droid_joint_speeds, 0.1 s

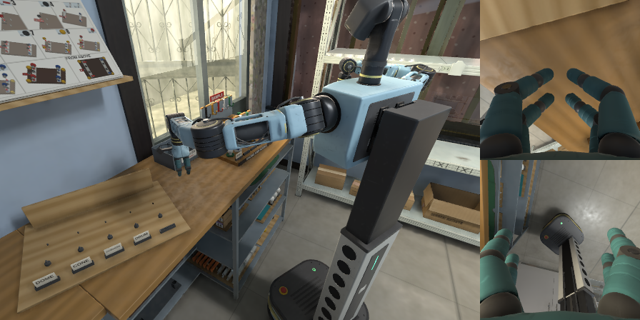R joints 122 84 -110 132 -80 96 1, 348 -302 270, 0 0 -100, -68 -73 0, 112, tips 19 -66 131, 19 66 131, -19 66 131, -19 -66 131. L joints 63 73 -72 79 -96 81 -5, 473 489 116, -1 1 -100, 98 -18 -1, 15, tips 19 16 131, 19 -15 131, -19 -15 131, -19 15 131. Torso joints 824. Base. Camera -363 728 676, 72 -45 -52, -53 -85 0

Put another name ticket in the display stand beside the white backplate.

[0.00, 0.01, 0.00, 0.00, 0.00, 0.00, -0.01, 0.00, 0.000, 0.000, 0.000, 0.000, 0.000, 0.000, 0.000, 0.000, 0.000, 0.000, 0.000, 0.000, 0.00, 0.00, 0.00, 0.01, 0.00, 0.00, 0.01, 0.87, 0.000, 0.000, 0.000, 0.000, 0.000, 0.000, 0.000, 0.000, 0.000, 0.000, 0.000, 0.000, 0.000, -0.049, 0.275, 0.28]
